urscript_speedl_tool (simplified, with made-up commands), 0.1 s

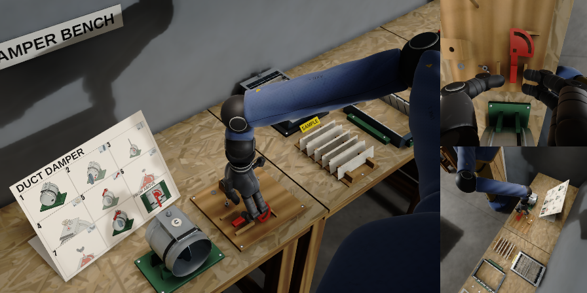R 69 1113 933, 6 100 5, 62 0 -79, 31, tips 0 -28 159, 15 26 160, -15 26 160. Base. Camera 2086, 0 68 73, 100 0 0

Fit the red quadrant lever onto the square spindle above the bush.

speedl(in_tool([-0.001, -0.004, 0.046, 0.00, 0.00, 0.00]), a=5)
rq_move(202)
set_thumb([0.000, 0.000, 0.000])
set_index([0.000, 0.000, 0.000])
set_middle([0.000, 0.000, 0.000])
set_base([0.000, 0.000, 0.00])
